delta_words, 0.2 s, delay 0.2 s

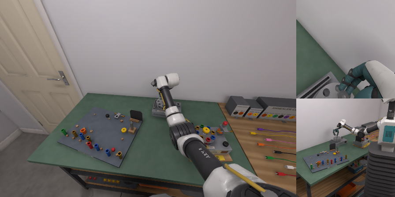R 103 517 672, 0 100 0, -15 0 99, 21, tips 15 27 124, 24 63 125, 6 64 126, -10 43 56, -22 42 51. Base. Head -22 38. Camera 1524, 0 62 78, 100 0 0

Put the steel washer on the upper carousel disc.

R left 1 tipaway 0 close 14t500509498i499498500m501495498r500500500l500500500 B500500484
